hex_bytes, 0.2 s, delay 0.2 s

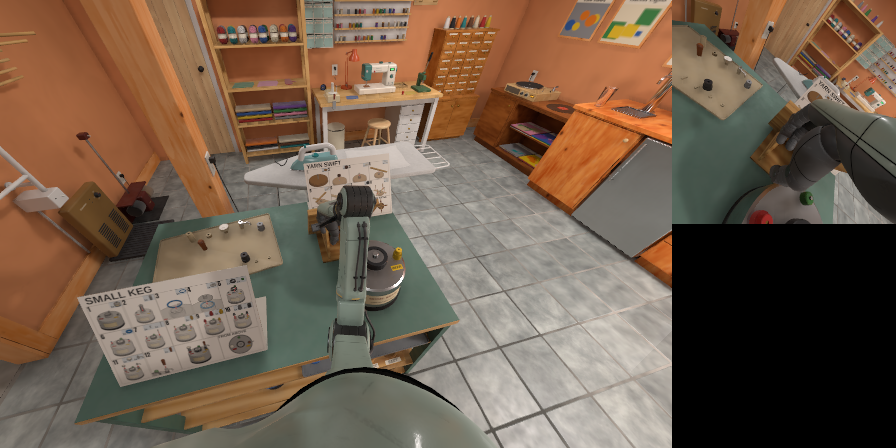R -21 561 511, 0 100 1, -39 -1 92, 38, tips 19 28 148, 31 85 150, 8 85 150, -13 49 80. Base. Head 21 45. Camera 817, 0 71 71, 100 0 0

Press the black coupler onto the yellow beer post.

9BC9517DE80580D635AC6800800800800800800800800800800800800800800800800800
